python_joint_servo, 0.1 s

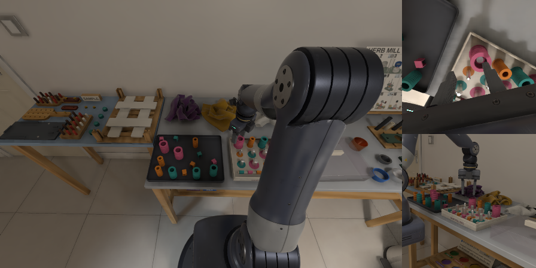R joints 2 28 95 0 56 -45, 470 -11 907, 0 0 -100, 68 -73 0, 48. Torso joints 451. Base. Head 0 50. Camera 18 153 1472, 64 0 -77, 0 -100 0
arm.servo_j([0.030, 0.495, 1.663, 0.005, 0.984, -0.783])
arm.gripper.move(0.048)
torso.move(0.451)
base.move(0.000, 0.000, 0.000)
head.move(-0.001, 0.877)

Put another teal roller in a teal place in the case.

arm.servo_j([-0.056, 0.403, 1.775, 0.006, 0.964, -0.698])
